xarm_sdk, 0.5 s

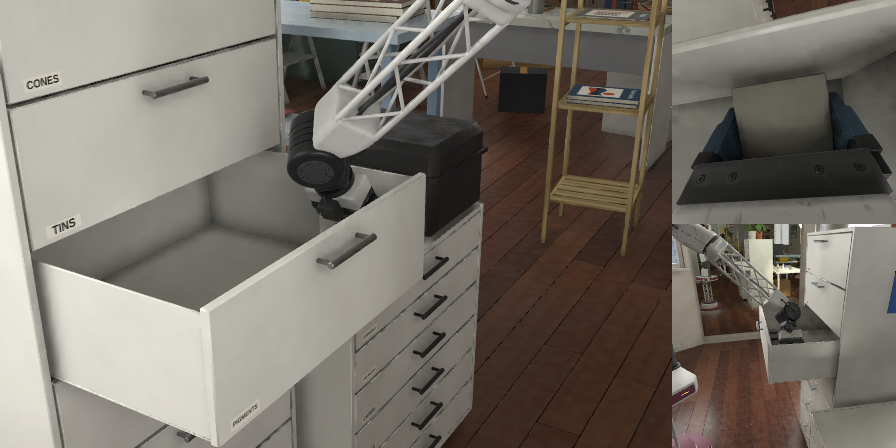R 666 369 239, 42 -41 -81, -71 -71 0, 84. Camera -661 698 791, 90 -20 -38, -22 -97 -1
arm.set_servo_cartesian([666.0, 369.1, 239.5, -179.7, -35.9, -45.0])
arm.set_gripper_position(759)

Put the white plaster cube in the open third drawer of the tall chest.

arm.set_servo_cartesian([668.5, 364.2, 204.2, -179.7, -35.8, -45.0])
arm.set_gripper_position(671)
